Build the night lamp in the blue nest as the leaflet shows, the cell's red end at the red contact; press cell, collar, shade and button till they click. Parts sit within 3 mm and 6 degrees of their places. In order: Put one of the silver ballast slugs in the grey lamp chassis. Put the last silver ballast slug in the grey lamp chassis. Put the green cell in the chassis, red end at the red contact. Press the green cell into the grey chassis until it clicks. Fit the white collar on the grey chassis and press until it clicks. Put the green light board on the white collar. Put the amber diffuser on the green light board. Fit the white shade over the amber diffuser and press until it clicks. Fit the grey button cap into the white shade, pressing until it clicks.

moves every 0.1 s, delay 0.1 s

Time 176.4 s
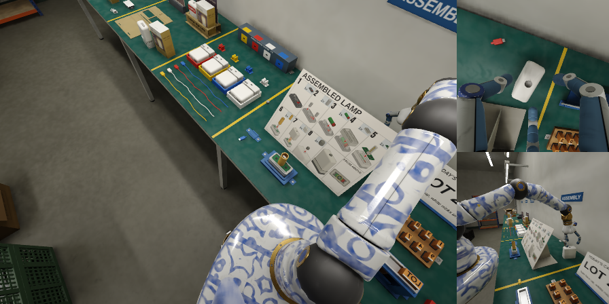C562 R664664362522597510544500410076t500454646i540523646m460523646e594576305

R499525496
R500528497
R500524499
R500519499
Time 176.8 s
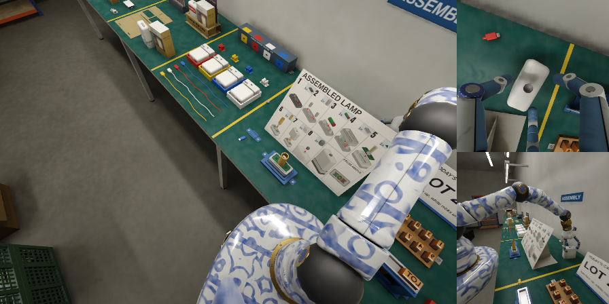C562 R664675360521597511543501410076t500454646i540523646m460523646e595579305

R500509500
R500503500
hold
hold
hold
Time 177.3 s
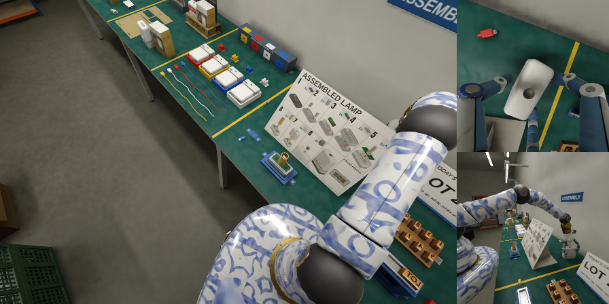C562 R664679360522597511543501410076t500454646i540523646m460523646e596581306

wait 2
Rt500505500i495497500m505497500
Rt500511500i490494500m510494500
Rt500512500i490494500m510494500
Rt500508500
Rt500503499i495497499m505497499
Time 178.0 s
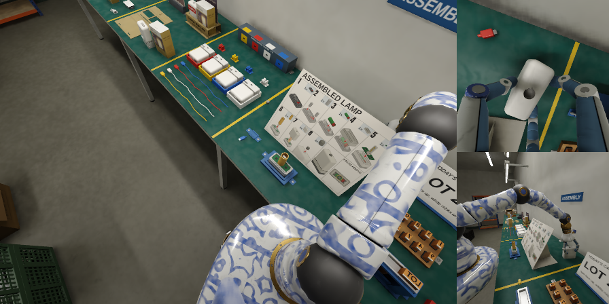C562 R664679360522597511543501410058t500463647i532519647m468519647e596581306

Rt500508498i490494497m510494497
Rt500513495i485490494m515491494
Rt500513496i487491495m512492495
Rt500517496i488490496m511490496
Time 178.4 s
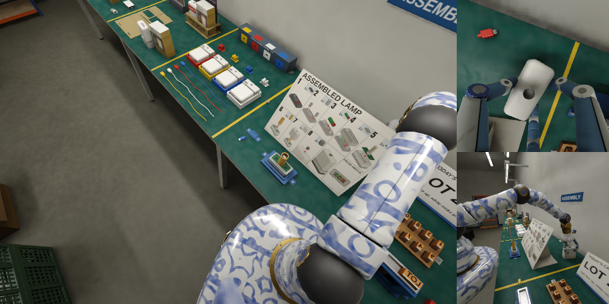C562 R664679360522597511543501410049t500464646i525517645m475517645e596581306

Ri492490497m508489497
Rt500516496
Rt500515496i493489497m507488497
hold
R500494500i493488496m507488496
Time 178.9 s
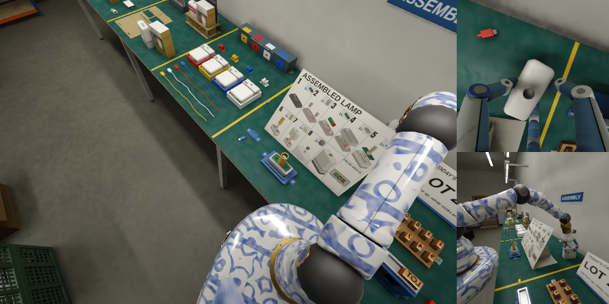C562 R664679360522597511543501410048t500464647i524517645m475517645e596581306

R499483500i489491495m512491495
R496469501500497500500
R492454502500493500500
R487445503500490500500m509491496
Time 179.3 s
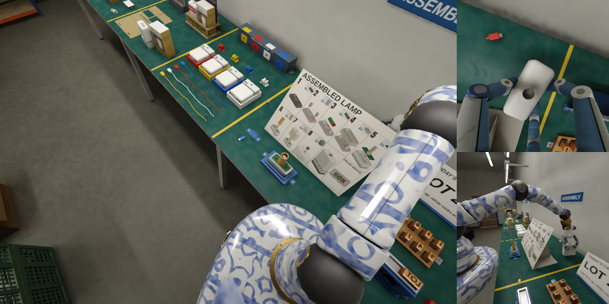C562 R663669360521597512546501411045t500464647i523517645m478517645e595577305

R483440504501488499500
R480439504502485498500i492490496m507490496
R478438504503484498500e484462475
R476438504504483497500
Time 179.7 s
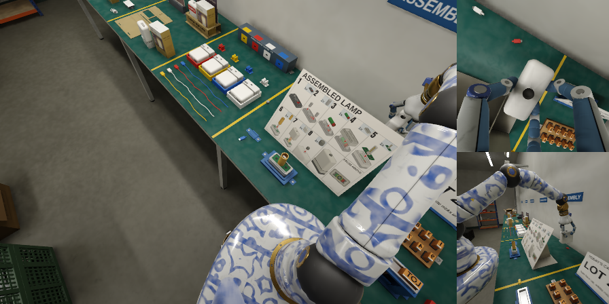C562 R655644362521596518562501422045t500464647i522517644m478517645e588561298

R475439503504481496500
R471441502504480495500
R468443500504479495500i493489496m507490496
R462445497503477494500
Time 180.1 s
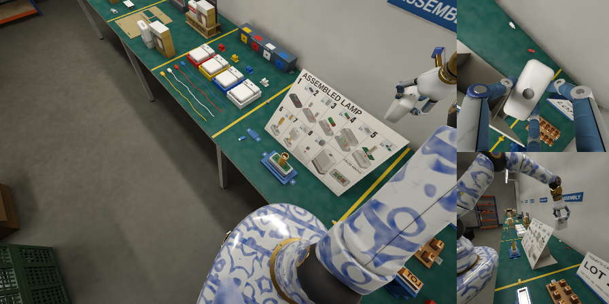C562 R644618363521593530581500442045t500464647i522517644m478517645e580546287

R456452494502476494500
R449464492500474494500i491491496m509491496
R444479488498473496500
R442495485495474498500
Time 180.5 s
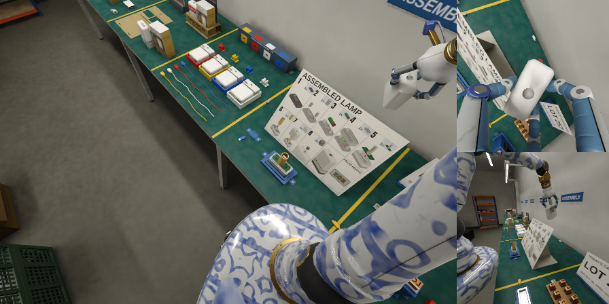C562 R624601361518590539596492474045t500464647i522517644m478517645e568535273

R441508483493475499500
R442520483492477501500
R446527483492479503500
R447533483492479503500
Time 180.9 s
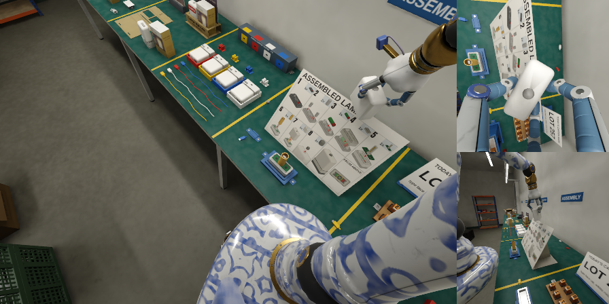C562 R599605353506594535599490510045t500464647i522517644m478517645e559530263

R448537484492480504500
R450540485493481504500
R452542485494482505500
R454543485495484505500
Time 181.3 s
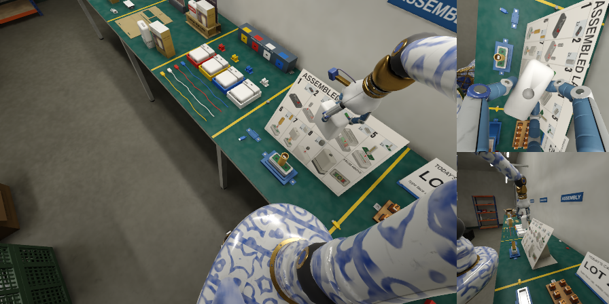C562 R577622346494597525592496539045t500464647i522517644m478517645e555529261

R456543486496485504500
R461541487498486503500
R469538489499488503500
R479530493500492502500
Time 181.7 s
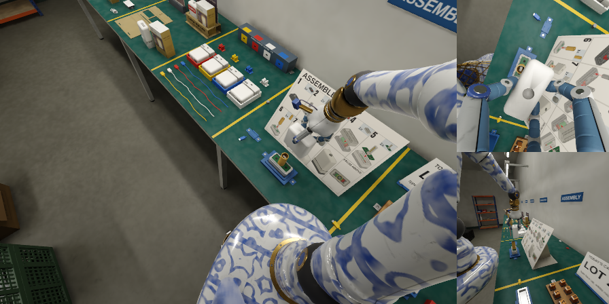C562 R560640340485597518582502557045t500464647i522517644m478517645e556530265

R488523496500496501500
R495514498
R499505500500499500500
hold
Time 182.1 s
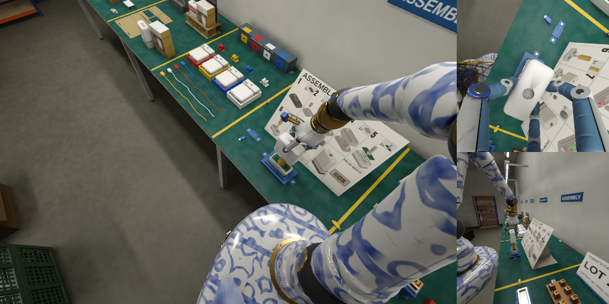C562 R555649339482597517578503562045t500464647i522517644m478517645e558532270

hold
hold
hold
R500500499
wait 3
R500504500499500501500
R500510500498499501500
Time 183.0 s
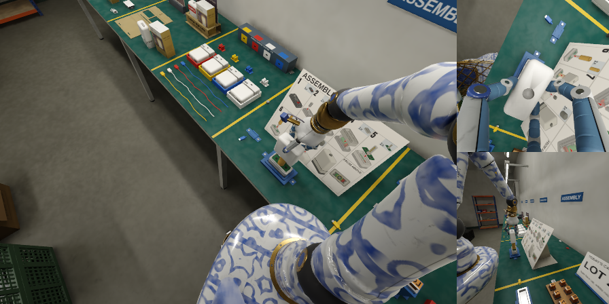C562 R555649339482597517578503562045t500464647i522517644m478517645e558532270

R500518500
R500523500
R500525500
R500524499
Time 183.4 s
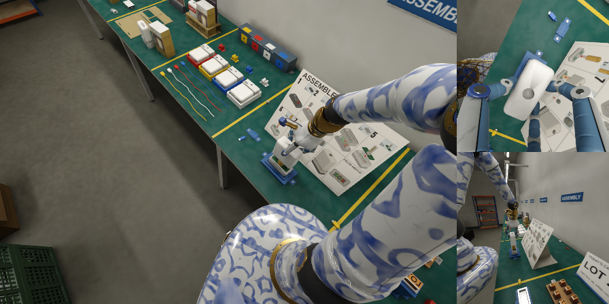C562 R555656339481597515577505563045t500464647i522517644m478517645e561535276

R500520499
R500513500
R500506500
hold
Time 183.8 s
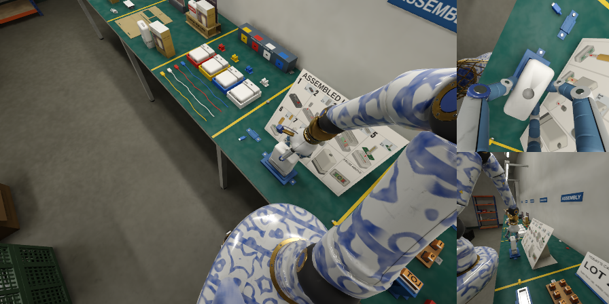C562 R555664339481597515577505563045t500464647i522517644m478517645e564538282

hold
hold
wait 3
R500501500
R500502501
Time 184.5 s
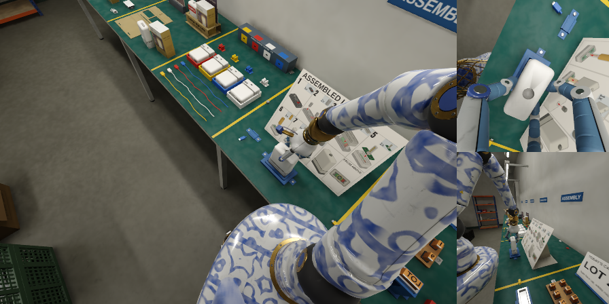C562 R555665339482597515577505563045t500464647i522517644m478517645e564538282

R500503501
R501504500
R500504500
R500504500
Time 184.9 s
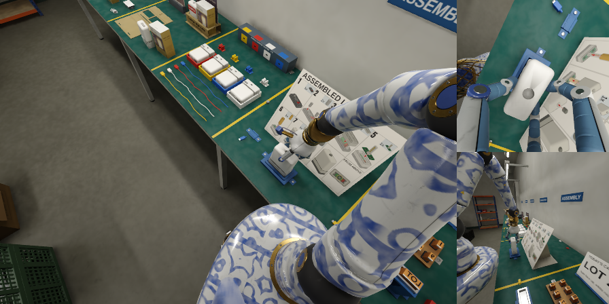C562 R555666339482597515577505563045t500464647i522517644m478517645e565539283

R500504500
hold
hold
R500500500
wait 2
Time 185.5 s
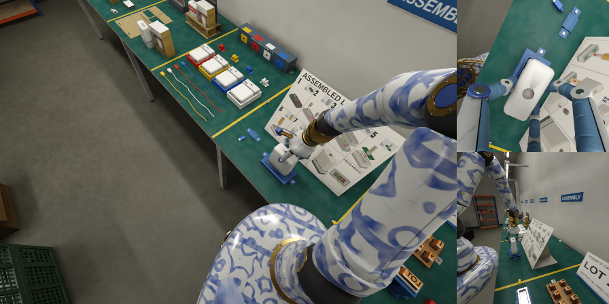C562 R555667339482597515577505563044t500464647i522517644m479517645e565540284

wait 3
R500502500t500525490i481485489m519484489
R500504500t500537482i468478477m531477476
R500506500t500539479i467476474m533475473
R500507501t500539479i474475478m527475477
R501508501t500538481i484474484m517474483
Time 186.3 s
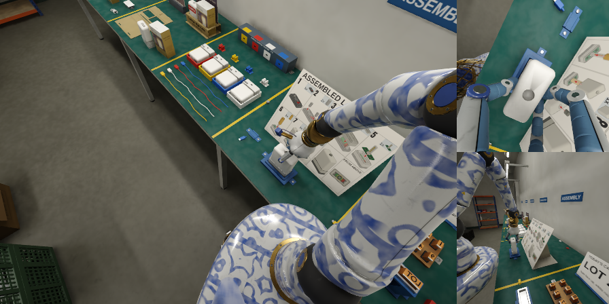C562 R555668339481597515577506563031t500466646i507517639m493517639e566540285

R501508500i488474487m512474486
R500509500i482477483m518477483
R500510500
hold
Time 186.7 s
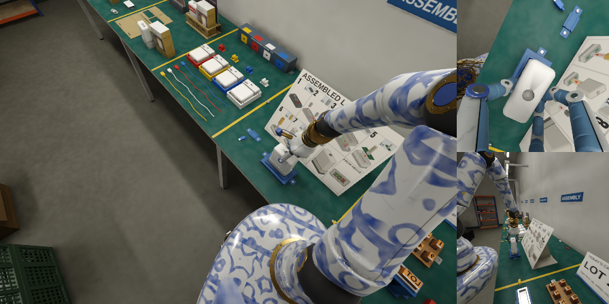C562 R555669339481597515578506563031t500465645i506517639m494517639e566540286

R500510501
hold
hold
R500511500
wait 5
R501503500t500520493i489489492m511489492
R501497500t500499500i499500500m501500500
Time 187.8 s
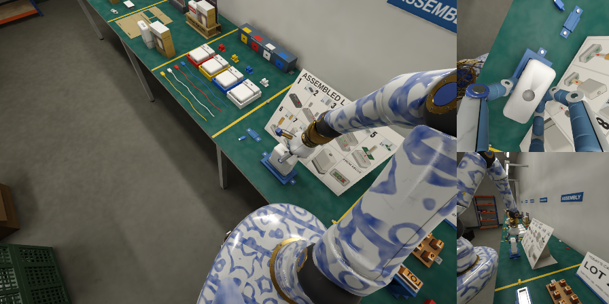C562 R555669339480597514578506563031t500466645i506517639m494517639e566541286

R501497500i501500500m499500500
Rt500498500i501500500m499500500
Rt500499500i502500500m499500500
R501499500t500499500i502501500m498501500
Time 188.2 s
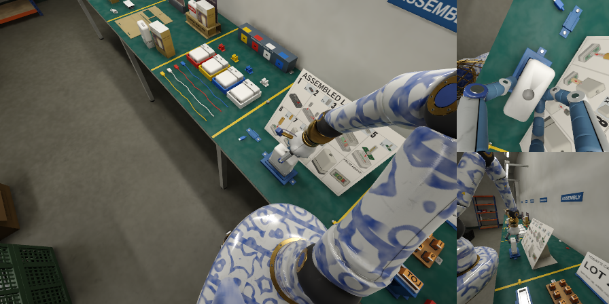C562 R555668339481597515578506563036t500462645i507518640m493518640e565540285

Rt500491501i518506504m483506504
R500498500t500488501i525505506m475505506
R500491500t500490500i523503505m477503505
R500481500t500498500i515500503m484500503
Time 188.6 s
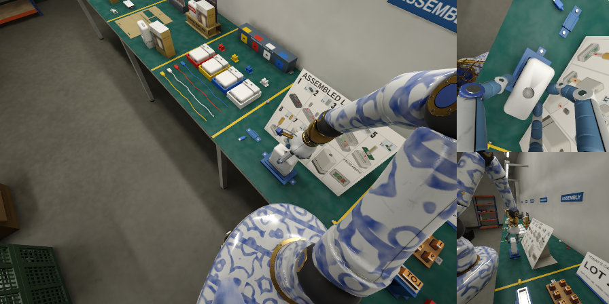C562 R555667339481597515577505563060t500453647i525522644m476522644e565540284

R500469500t500503500i508499501
R500463500t500505500m495499501
R500468500t500505501
R500478500t500503500
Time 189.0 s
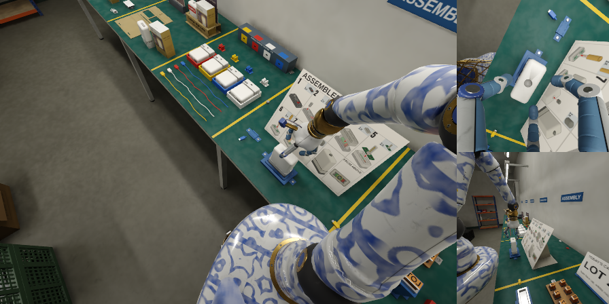C562 R555654339482597515578505563070t500455646i536521646m464521646e561535276

R501489501
hold
R500500500
hold
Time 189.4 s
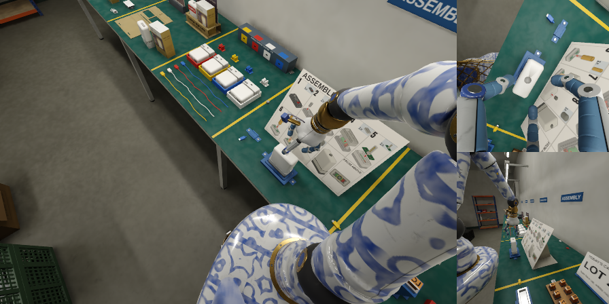C562 R556650339481597515577505563069t500457646i536521646m464521646e558533272

hold
Rt500494502i506503502m494503502
Rt500482503i517509503m484509503
Rt500471502i527515502m473516502
Rt500468499i529516499m471517499
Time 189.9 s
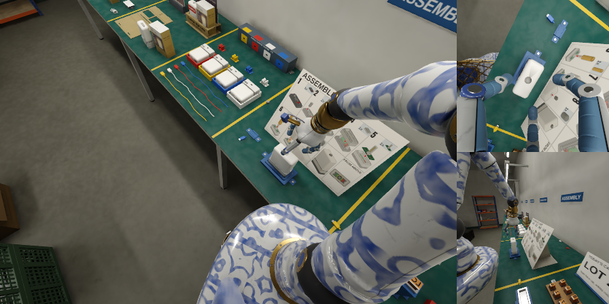C562 R555650339481597515577505563081t500451648i542524648m458524648e558533272

Rt500477497i520512497m479512497
Rt500487497m490506497
hold
Rt500499499
